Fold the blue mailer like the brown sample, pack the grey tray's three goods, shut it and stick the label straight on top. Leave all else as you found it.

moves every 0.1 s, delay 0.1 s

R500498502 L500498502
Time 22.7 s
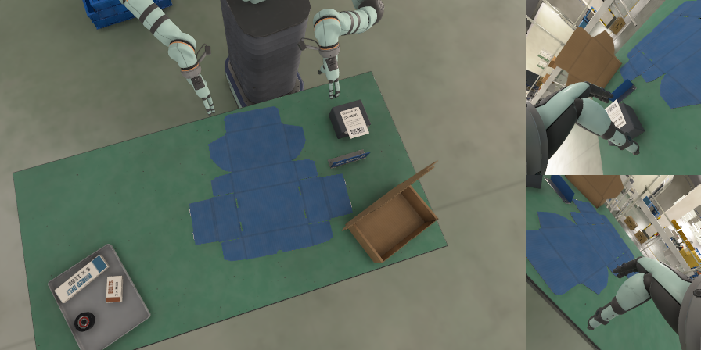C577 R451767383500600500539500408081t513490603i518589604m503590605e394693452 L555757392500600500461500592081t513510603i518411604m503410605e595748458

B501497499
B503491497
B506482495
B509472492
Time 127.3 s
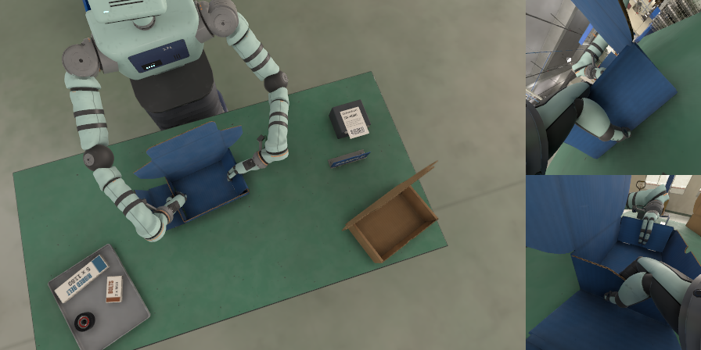C577 R419806307473581551591505541000t509532604i515541605m502542604e366762328 L475807325463591480581542542042t512490604i518435606m503435606e513788411

Lm500499500
Lt500499500
Lm500499500
hold
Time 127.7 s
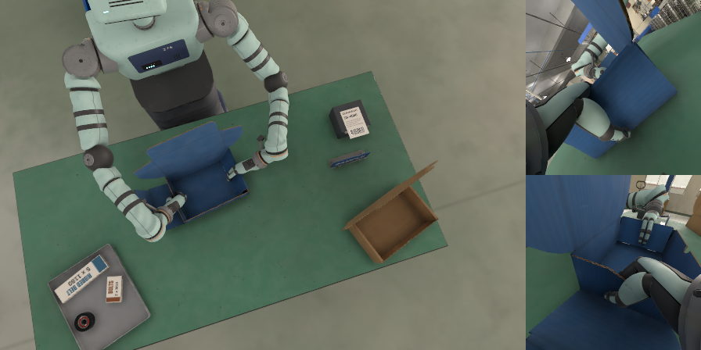C577 R419806307473581551591505541000t509532604i516542605m502542604e366762328 L475807325463591480581542542044t512490604i518433606m503433606e513788411

hold
hold
L499510500i500502500m500502500
Rt504531482i500483491m502488493 L500506500502500498500i500506500m500505500
Rt506538476i499478487m502486491 L501502500m500501500
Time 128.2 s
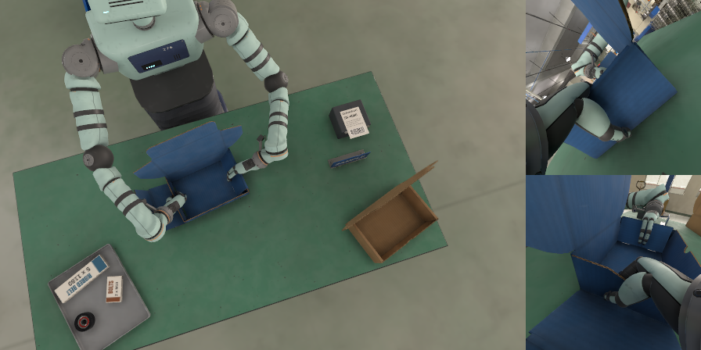C577 R419806307473581551591505541000t509532604i516542605m502542604e366762328 L475807325463591481581542542044t512489604i518433606m503433605e513788411

R498504502501500501500t506538475 L502499501501500498500t501492499i500505499m500502499
Rm501487492 L502498501502500496500t502475495i499514497m500507498
L502497501504500494500t503463487i499523492m500512496
L501497501505500492500t504464485i499524491m500512496
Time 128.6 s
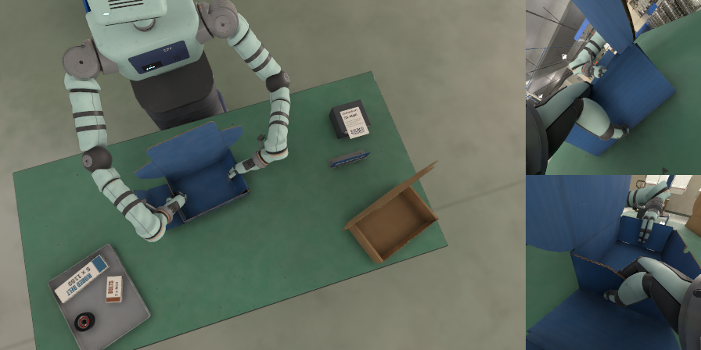C577 R419806306473582550591505540000t511533604i518541605m503543604e364763327 L476807325468593483583536543028t513480604i517441605m503439604e516786411

Ri497478487m501485491 L500498501505500490500t504464483i500525490m501513497
L500498501505500490500m501512497
L500500500506500490500t505467483i502526490m501513497
Rm500486492 L501501500505500490500i504526489m500514496
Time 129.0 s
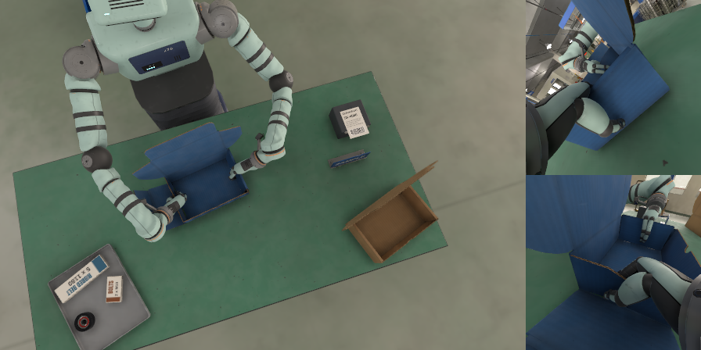C577 R419806306473582551591505540000t510533604i518541605m504543604e364762327 L477806326481598490587522545016t512472603i513445604m504443604e518781408

L501501500504499491500m500514495
L501501501504499492500t505468482
L501500501503500494500
L502500501503500494500
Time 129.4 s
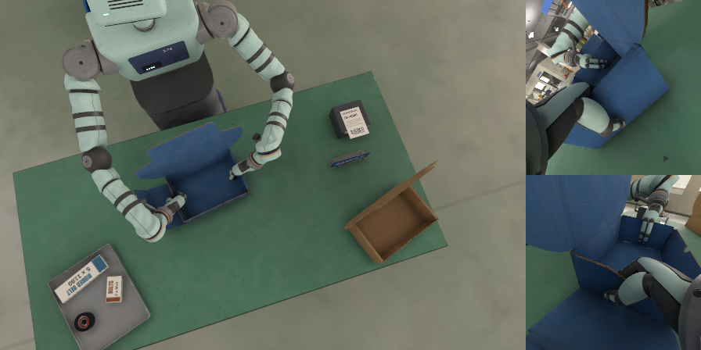C577 R419806306473582551591505540000t511533603i518542605m505543604e364762327 L477807326490599495588511546014t513473604i516447604m503446603e519779406

L502500501503500495500t504467481i500523490m501510497
Rt506537476i497477487m500487493 L502499502
hold
L502499501
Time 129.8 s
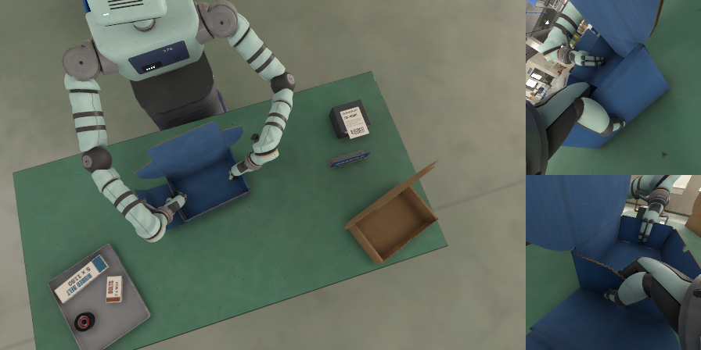C577 R419806306473582551591505540000t511533604i518542605m504543604e364762327 L478807326496600498589505546014t513473604i518447604m504446603e519777405

Ri497476486m501485492 L502499501
L503499502500500500500
hold
hold
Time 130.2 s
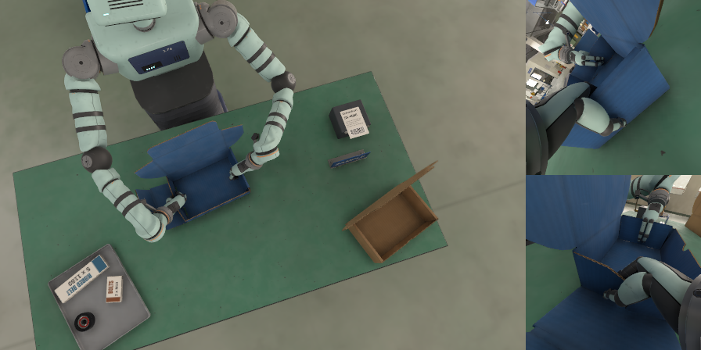C577 R419806306473582551591505540000t512533604i518542605m504542604e364762327 L478806326495600497589506546014t514474604i518448604m504447603e519777405

Rt505537475m500487492 L501499501
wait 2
L501499501501500499500
L502498501501500498500
L502499501501500498500t504466480i498521491
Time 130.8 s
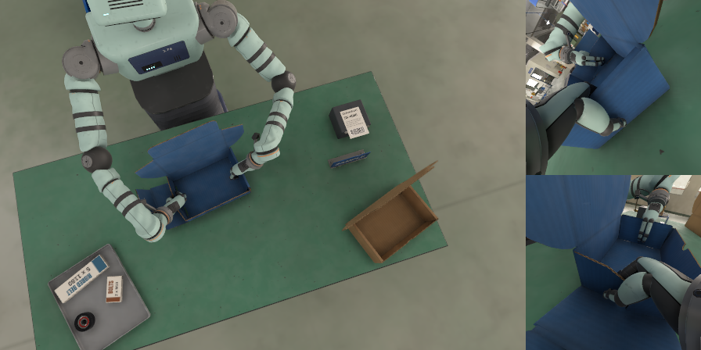C577 R419807306473582551591505540000t512533604i518542605m504542604e364762328 L478806326495600498589505546014t514474604i518448604m504447603e519777405

L501499501
hold
hold
L501499501499500502500
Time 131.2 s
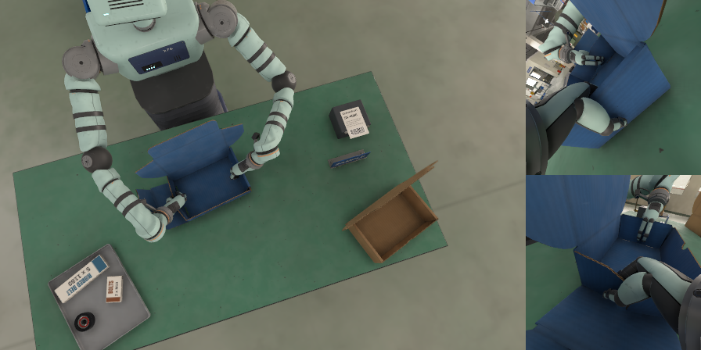C577 R419807306473582551591505540000t512533604i518542605m504542604e364762328 L479806327496600498589504546014t515474604i522448604m504447603e520776405

L501498501497500506500
L501498501496500508500
L502498501496500508500
Ri497475485m500488493 L501498501496501507500
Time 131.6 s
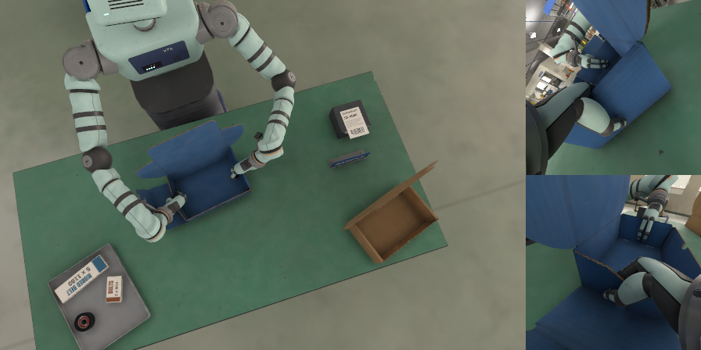C577 R419807306473582551591505540000t512533604i518542605m504542604e364762328 L479806327485599492587517546014t515474604i522448604m504447604e519780408

L501498501496501507500
L500498501498500505500
L500498501499500502500
Rm501487492
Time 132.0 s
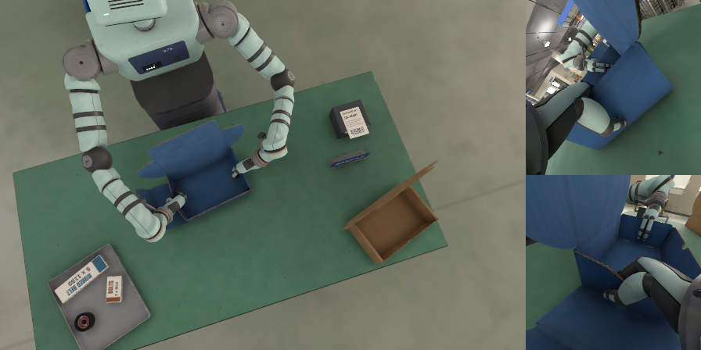C577 R419807306473582551591505540000t512533604i518542605m503542604e364763328 L479806327480597489586523545014t515474604i522448605m504447604e519781410

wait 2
L499499501501501498500
L499499500503501494500
L498500500504500493500
L498500500504500493500e498495490
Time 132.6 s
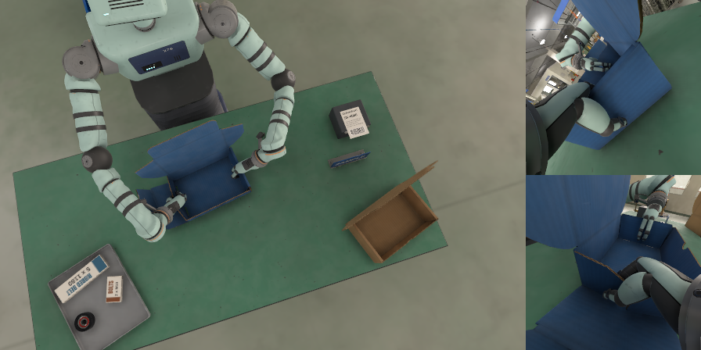C577 R419807306473582551591505540000t512533604i518542605m503542604e364762328 L479806327486599492587516546013t515474603i522448605m504447604e520779408

L498500500504501492500
L498500500504500492500
L499500500503500495500
hold
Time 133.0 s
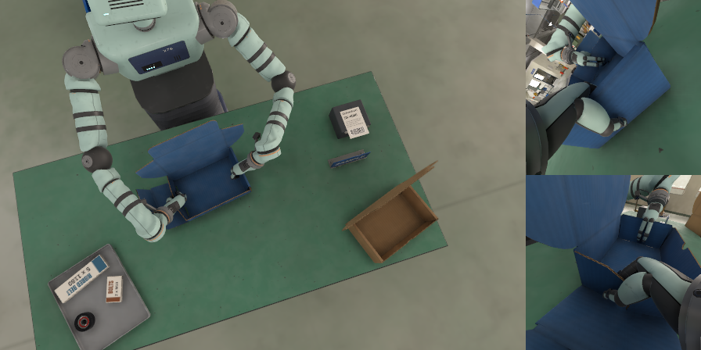C577 R419807306473582551591505540000t512533604i518542605m503542604e364762328 L479806327495600497588506546013t515474603i522449604m504448603e519777406

hold
Rt504535478i498476486m501488493 L500498501500500501500t501471486i495516493m500505498
Rt502529484i498481490m501490494 L500498502499500503500t500490497i498505499m500502500
Rt500523489i499486493m501493496 L501499502498500503500t500501500i501500500m500499500
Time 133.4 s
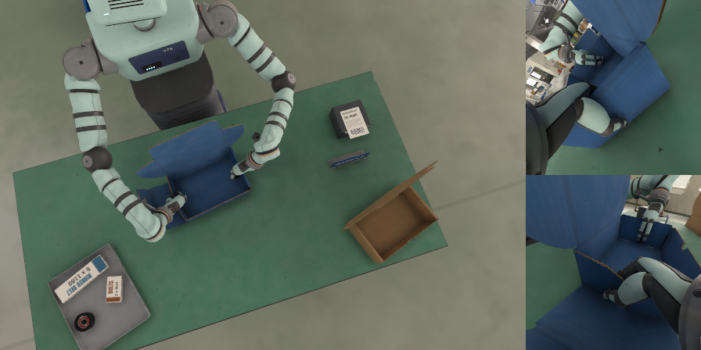C577 R419807306473582551591505540000t512533604i517542605m504542604e364762328 L479806327494600497588506546013t515474604i520449604m505448603e519778406

R498503503501500501500t499517493i499490496m500495498 L501499502498500503500t501501500i502499500
R498505503499500500500t499514495i500492497m500497499 L501498501497500505500t500500499i501499499m500499499
R498508503496500498500t499512496i501493498m500498500 L500497501497500507500t500501499i501499499m500499499
R498510504495500498500t499511496 L499497501496500507500t499505500i501496500m500495501
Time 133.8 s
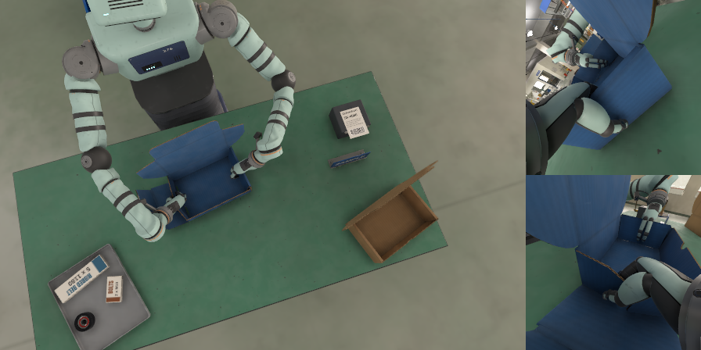C577 R419807306474583549592505540000t512532604i517542606m504542604e362763328 L479806327487599493588514546020t515478604i522445604m505445603e519780409

R497511504495500498500t499510497i499495498m500499500 L499497500496500507500t498512501i499488501m499487502
R497510504496499498500t501509497i499495498 L500497500496500507500t498514501i499485501m499483502
R497511504498499499500t501508498 L500498500496500507500t498508500i496486500m499489501
R496511503499500500500i500497499 L499497499496500508500t499502500i495491499m500497500
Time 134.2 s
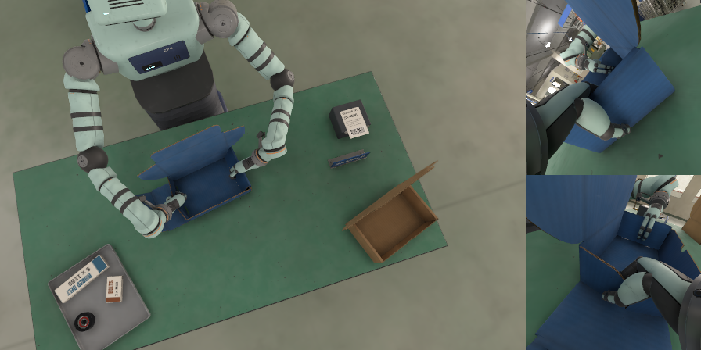C577 R419808307477587543592504540000t513530605i517540605m504541604e359765328 L479805327477596487585526545046t514490605i521431605m504430605e518783411

L498497499496500508500i495496499m500501500
Rt499508498 L498497500496500508500t500499500i498504500
L499498500496500507500i501507501m499502500
L499498500497500505500
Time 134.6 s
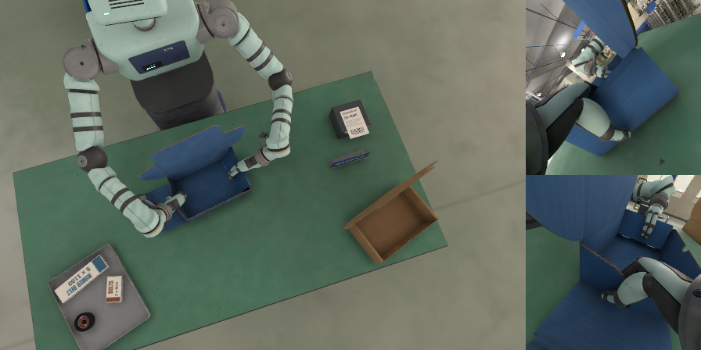C577 R419809307477588542592505540000t514530605i518541605m504541604e358765328 L478804327465592482581539543049t513490604i517428605m504428605e516786413

L499498500
Li500503500m500501500
Li500503500
R497508503t499509497i499496498 L499499500t500498500i500500499m500503500
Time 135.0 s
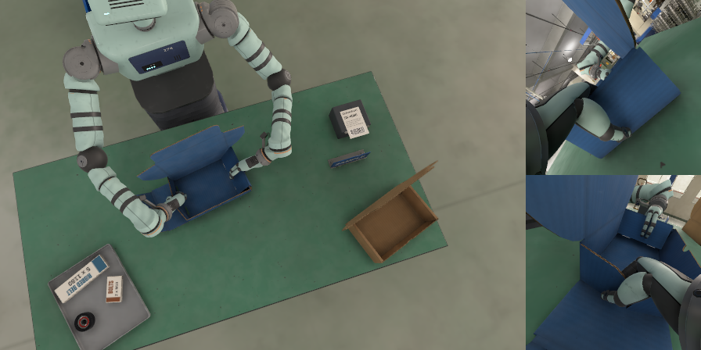C577 R419809307477588542592505540000t514530605i518541605m504541604e358765328 L478804326462590480580543542047t513489604i518431606m503430605e516787414

R498506503502500501500t500516494i499492496m500498498 L499502501501499498500t500495500i500499500m500505500
R500505504504500502500t501523490i498487493m500495497 L498506501502499497500m500505500
R501504504505500503500 L498507501502499497500t500496500m501500500
R501502504505499503500i498488494m500496498 L498508502501499497500t500497500i500504500m500501500
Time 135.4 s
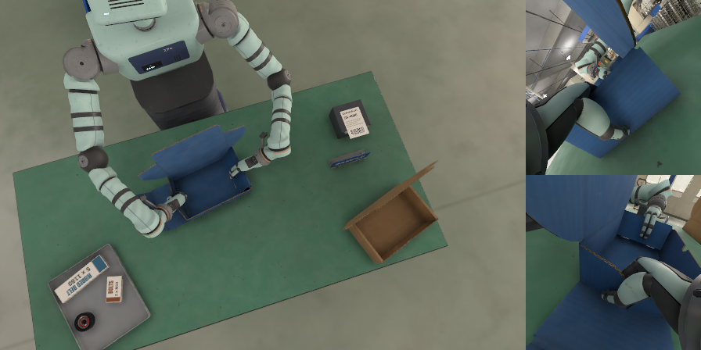C577 R420809307476586545592505540000t514530605i518540605m503540603e361765328 L477806327465592481581540544042t513486604i518430605m503433605e516787414

R501502504 L499507502502500496500t501489498i500509499m500504499
R500503504503500501500 L499507502504500494500t502482496i500514498m500508498
R499504503503500501500 L499507501504500493500t502482496i499512498
L499507501504500492500t503481495i499511498m500508499
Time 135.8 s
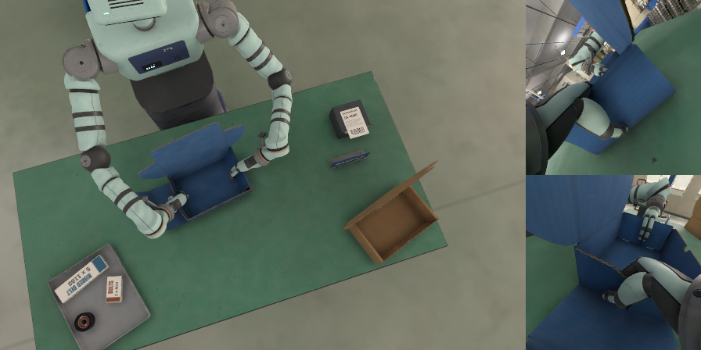C577 R421808307475585547592505540000t512531604i518541605m503541604e362764328 L478807327472595485583532546029t512480603i518439605m503438604e517785413

L498507501505500491500t502481495i500510498m500507499
L498508501505500491500t502482495i500511498m500507499
L498508500504500492500t502483495m501507499
Rt504522491i499487493 L498509500503500494500t502484494i500511497m501507499
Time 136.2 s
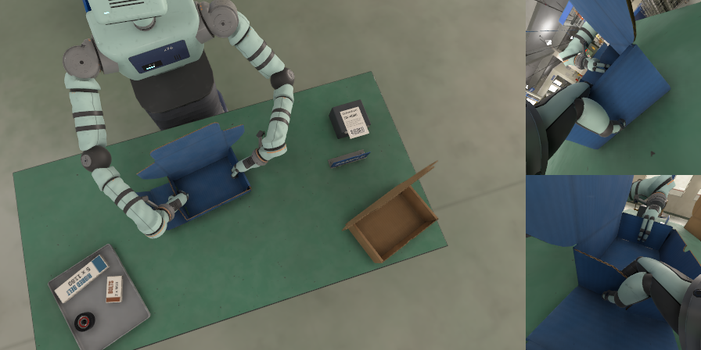C577 R421808308475585547592505540000t512531604i517541605m503542604e362764328 L479807328481598490585521547018t513473603i518443605m503442604e519782411

L498509500503500495500t502483494i500512497m500508499
L499509501503501495500m500508498
L499509501503501495500t502483494i499512497
R499503502 L500509501t502482493m500507498
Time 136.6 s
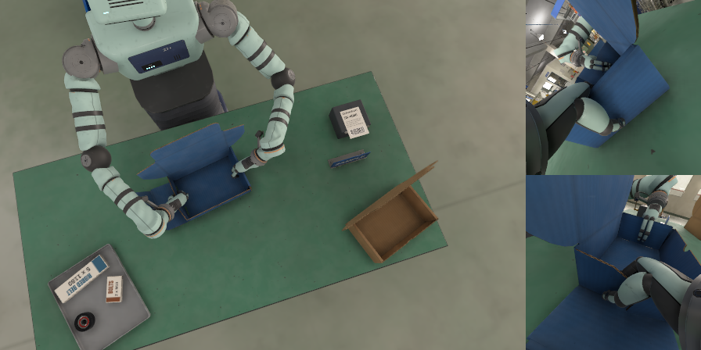C577 R420808307475585547592505540000t512531604i516541605m503542604e362764328 L479807328486599492587516548014t512472603i518446604m503445604e520780410

L500508501502500497500
L501508501501500498500i500510497
hold
L501508502
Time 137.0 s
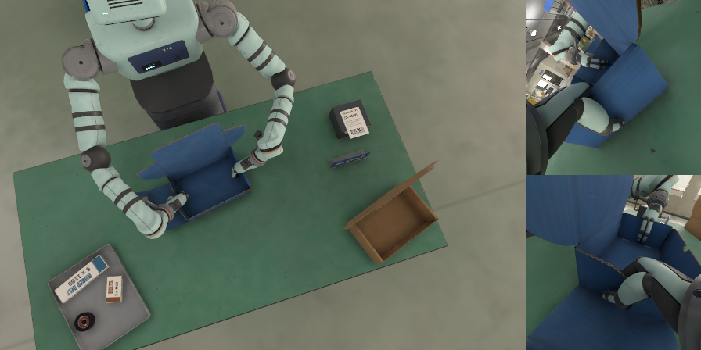C577 R420808307475585547592505540000t512531604i516541605m503542604e362764328 L479808328489599493587513548013t512472603i518447604m503446604e520780409

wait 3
Rt504519493i500489495 L501509502t502485495i499508498m501505499
Rt504517494i500490496m501496498 L501511501t502487496i499507498m501504500
R500502503t504515494i499491496 L501513501t502489497i500506499m500503500
Rt504514495i499491496 L501514501501501500500i500505499
Ri501492497m501497499 Lt501490497i500504499
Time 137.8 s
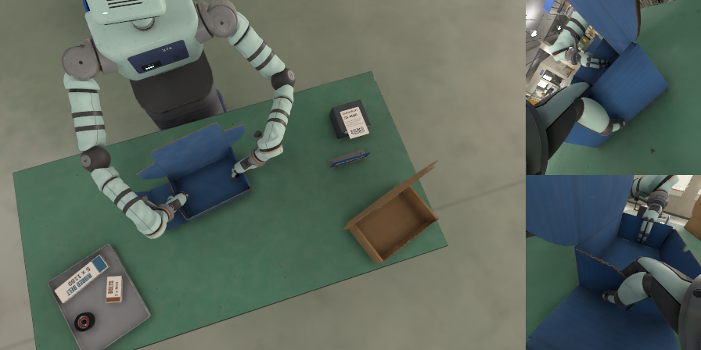C577 R420808308475585547592505540000t512531604i516541605m503542604e363764328 L479808328489599494587513547014t512473604i518447604m503446604e520780409

Rt504513496 L501514502
Lt501491497
Rt504512496 Lm500502500
Rt504511497i500493497m500498499 Lt501493498i500503499
Rt503509497i500495498 L501513501t500498500i500501500m500501500
Rt503508498m500499500 L501512501t500501500i500499500m500499500
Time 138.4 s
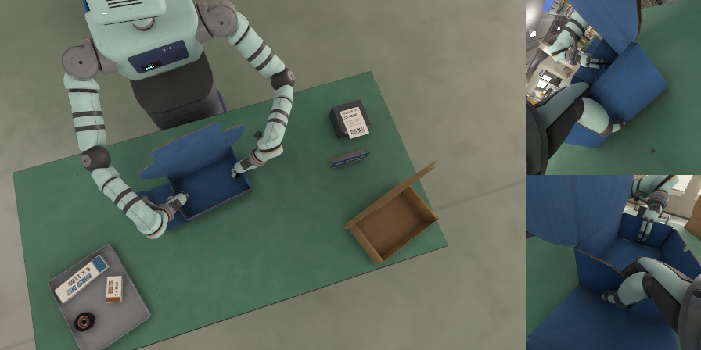C577 R420808308475585547592505540000t513530605i518541605m503542604e363764328 L479808328489599494587513547015t512474604i517446604m503446604e520780409

Rt503507498i499496499 L501511502500500500500t500501500i500499500m500499500
Rt502506499i499497499 L502509502t500501500i500498500m500498500
L502508501t500502500i500498500m500498500
Rt502506499i500498499 L501507501500500501500t500507500i500494500m500495500
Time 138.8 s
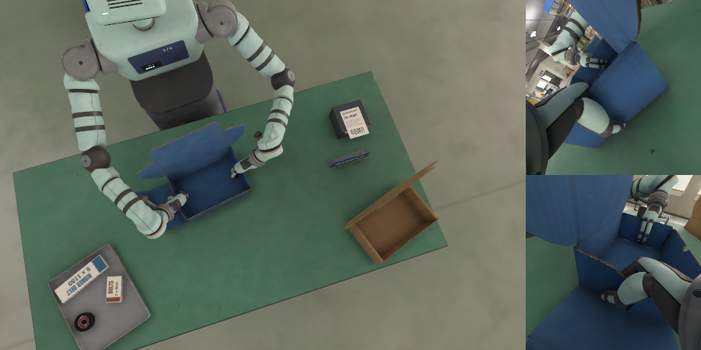C577 R420808308475585547592505540000t513529605i517541605m503542604e362764328 L479808328489599494587513547020t512476604i517443604m503443604e520780409

Rt502506498 L501506502t501515501i500487501m500488501
L502505502t501512501i500486501m501487501
Rt501506498i500499500m500501500 L502504501i500493501m501489501
R499502503503500502500 Lt500502500i500501500m501493500
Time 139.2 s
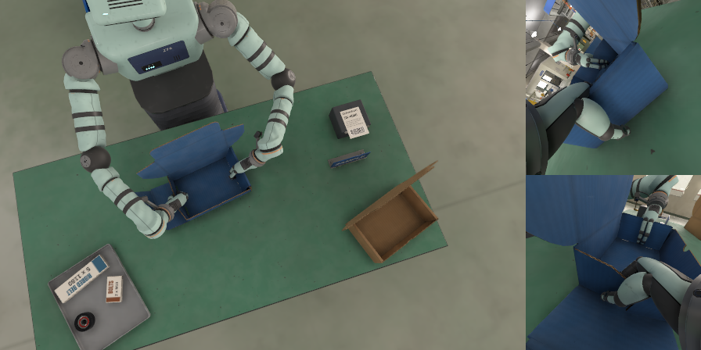C577 R420808308475585547592505540000t513529605i518540605m503541604e362764328 L479808328488599494587513547045t513488605i518430605m503430605e520780409

R499502504t501506499 L501504501i500503500m500498500
R499503505504500502500t501505499 Li500503500m500504500
R498503506504500502500m500499500 Li500503500m500506500
R497503507504499503500
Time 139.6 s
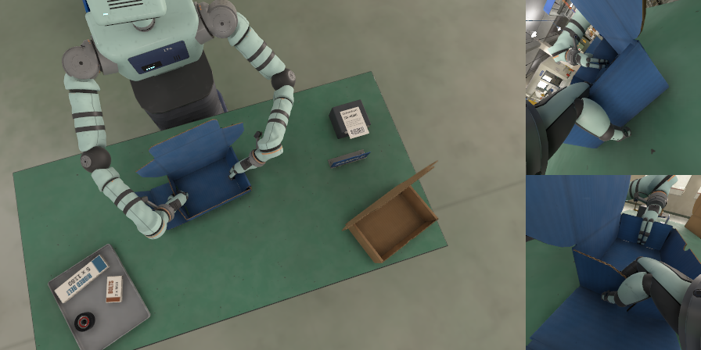C577 R420808308474583549592505540000t513530605i518541605m503543605e362764328 L479808328488599493587513547046t513489605i518431605m504430605e520780410

R497504507505499503500
R498504506505500502500 L501503501i500502500
R497505506505500502500
R497505507505499503500
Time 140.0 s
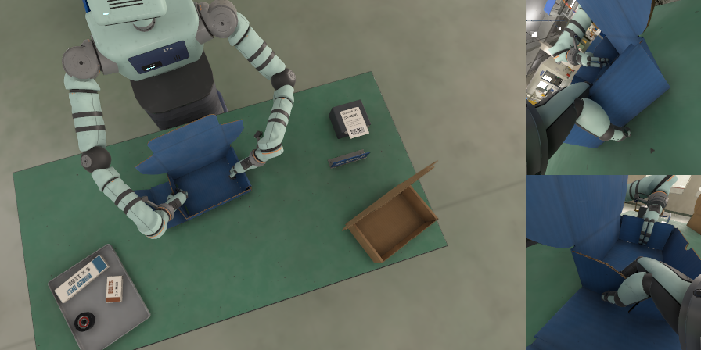C577 R420807309473581552592505540000t512530605i518541605m503542604e362764328 L479808328488599493587513547044t513489605i518433605m504431605e520780410

hold
hold
hold
R500505505t503508498i499496499
R501505506t504509497m500499499
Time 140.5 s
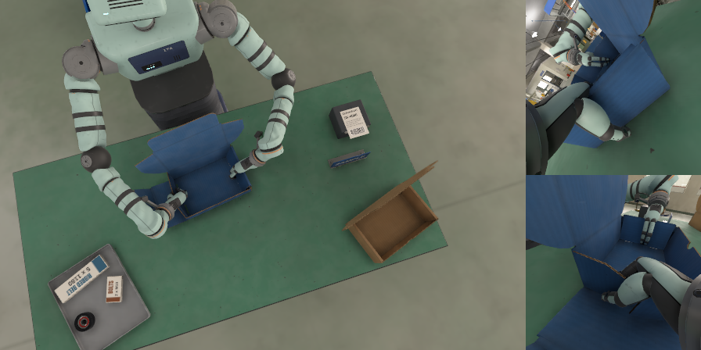C577 R419807310472580553591506540000t512529605i518541605m503542604e363764328 L479808328488599493587514547044t513489605i518433605m504432605e520780410

R502505506
R503505506
R502505506t504508498i500496498 Li500500499
R502505506
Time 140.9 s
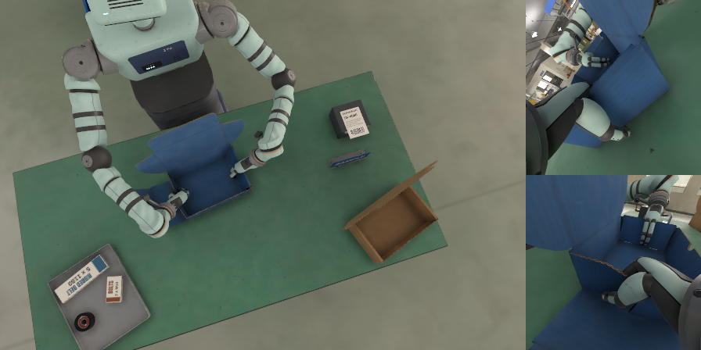C577 R421807311472580553591506540000t512530604i517541605m503543604e363764328 L479808328488599493587514547044t513489605i518433605m504432605e520780410

hold
hold
Li500500501
Rm501496499 Lm499501500
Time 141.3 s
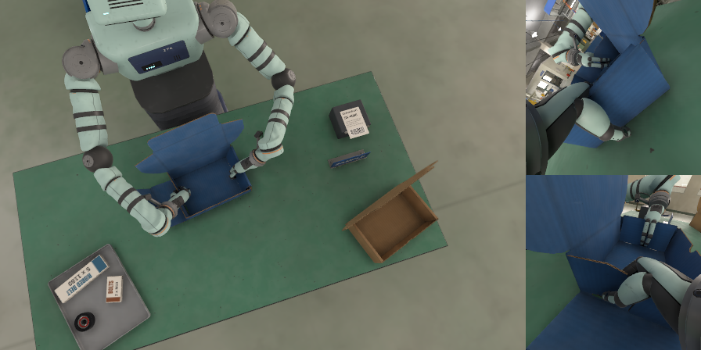C577 R422807311472580552591506541000t512531604i517541605m503543605e364764328 L479808328488599493587514547044t513489605i518432605m504432605e520780410

R500499500500500500500
hold
hold
hold
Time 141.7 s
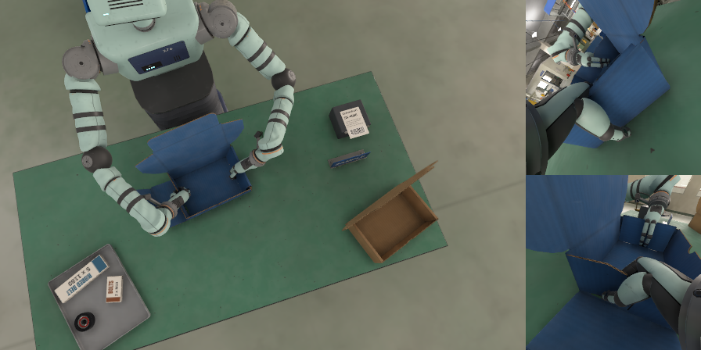C577 R422807311472581551591506540000t513530605i517541605m504543605e363764328 L479808328488599493587514547044t513489605i518432606m503432605e520780410

R500499501500500500500 Lm500501500
hold
hold
hold
Rm500496498
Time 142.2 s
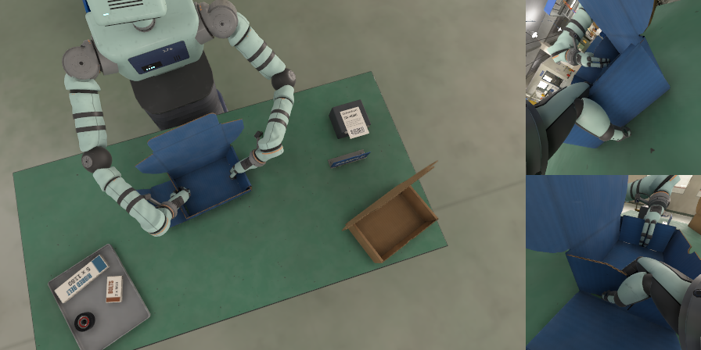C577 R422807311472582551591506540000t513530605i518542605m504543605e363764328 L479808328488599493587514547044t513489605i518432606m503432605e520780410

Rt502504499i500498499m500498499
Rt500499500i500501500m500501500
hold
Rt500498500i500502500m500502500 Lm501502501
Rt500498500i500502500m500502500
Rt501497500i500504500m500504500
Rt500496500i500509500m500508500 Lm500501500
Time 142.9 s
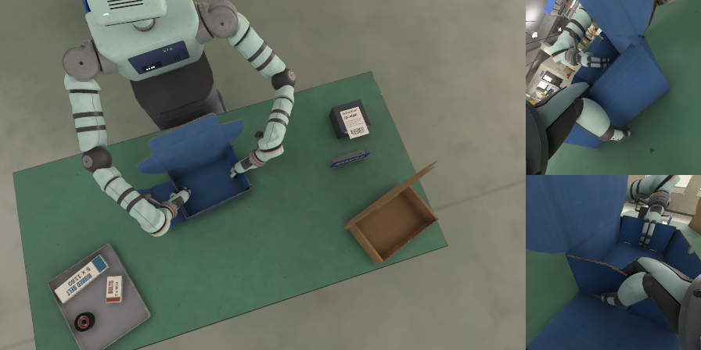C577 R422807311472581551591506540005t512527605i518544605m504546605e363764328 L479808328488599493587514547044t513489605i518432606m504433606e520780410

Rt500498500 Lm500501499
hold
Rt500501500i500503501
hold
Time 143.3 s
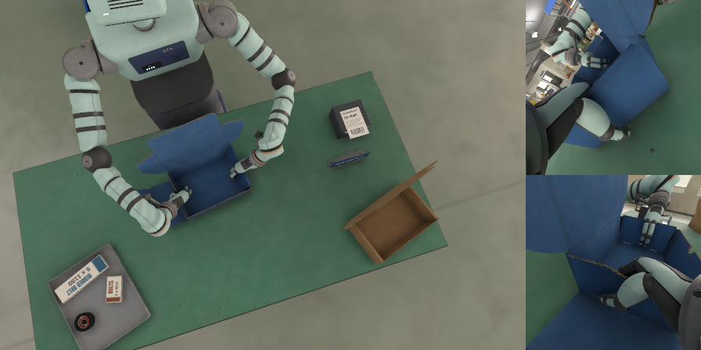C577 R422807311472581551591506540015t513525605i518553606m504553605e363764328 L479808328488599493587514547044t513489605i518432606m504433605e520780410

Rm499500500
Lm499500500
hold
Rm500502500
Rm501503500
Rm501505501
Rm500506502
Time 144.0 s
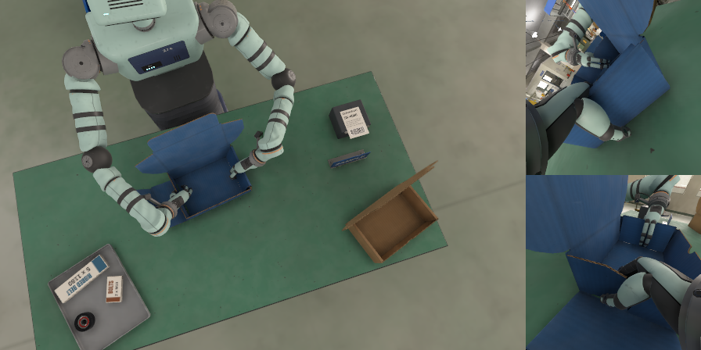C577 R422807311472582551591506540017t513525605i518553606m504556606e363764328 L479808328488599493587514547044t513489605i518432606m503432605e520780410

Rm500506502 Lm500500499
Rm500506502
Rm500506501
Rm500506501
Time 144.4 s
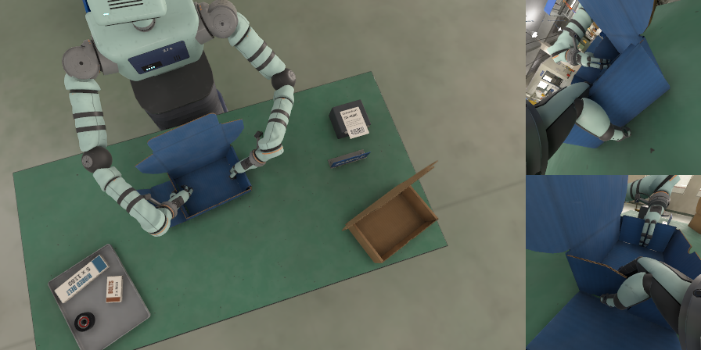C577 R422807311472582551591506540021t513525605i518553606m504564608e363764328 L479808328488599493587514547044t513489605i518432606m503432605e520780410

Rm500506501
Rm500506501
Rm500506501 Lm501501501
Rm500507501
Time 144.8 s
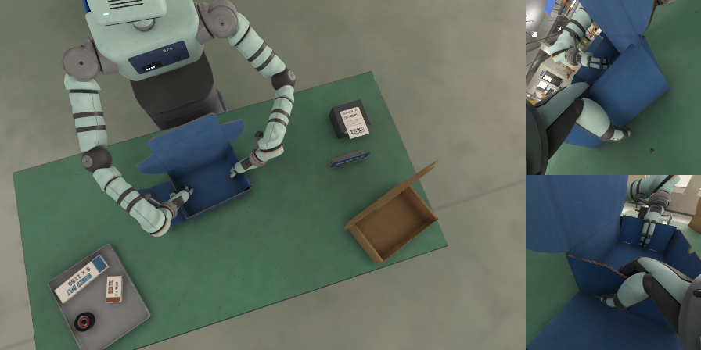C577 R422807311472582551591506540024t513525605i518553606m504571610e363764328 L479808328488599493587514547044t513489605i518432606m503432605e520780410

Rm500507500
Rm500507500 Lm500502500
R499502503m500507500
R497505506m500507500
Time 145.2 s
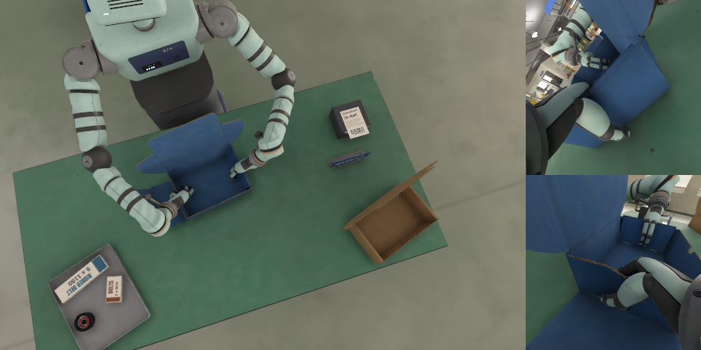C577 R422807311473582551591506540028t513525605i518553606m504578610e363765328 L479808328488599493587514547044t513489605i518432606m504432606e520780410

R496507507
R497507507m498507500
R498507505m497507499
Rm497507499
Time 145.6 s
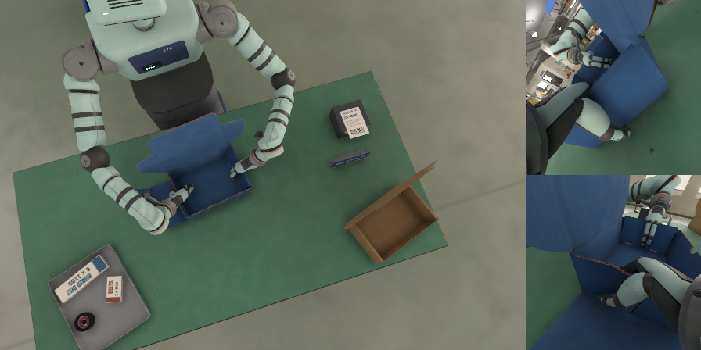C577 R421808313474582551592504540030t513525605i518553606m507583609e361766329 L479808328488599493587514547044t513489605i518432606m504433606e520780410

Rm497507499
Lm499501499
hold
Rm497507499
R499502502500500502500
